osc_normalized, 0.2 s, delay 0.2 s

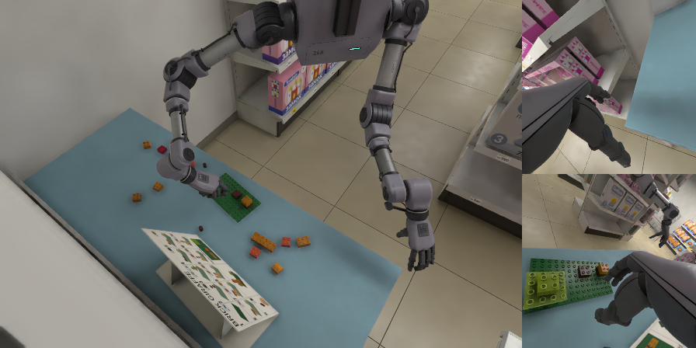R 294 -482 114, 1 2 -100, 10 100 2, 53, tips 15 13 124, 24 81 126, 5 81 125, -11 40 66, -27 37 60. L 621 140 103, 0 0 -100, -100 0 0, 96, tips 15 12 123, 26 -105 124, 5 -106 125, -16 -106 122, -40 -102 103. Base. Camera 1016 -359 1121, -61 5 -79, 14 99 -4

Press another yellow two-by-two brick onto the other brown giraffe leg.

[0.076, -0.148, -0.028, 0.001, 0.006, -0.344, -0.11, 0.000, 0.000, 0.000, 0.000, 0.000, 0.000, 0.000, 0.000, 0.000, 0.000, 0.000, 0.000, 0.000, 0.000, 0.000, 0.000, 0.000, 0.000, 0.000, 0.000, 0.000, -1.00, 0.000, 0.000, 0.000, 0.000, 0.000, 0.000, 0.000, 0.000, 0.000, 0.000, 0.000, 0.000, 0.000, 0.000, 0.000, 0.000, 0.000, 0.000]
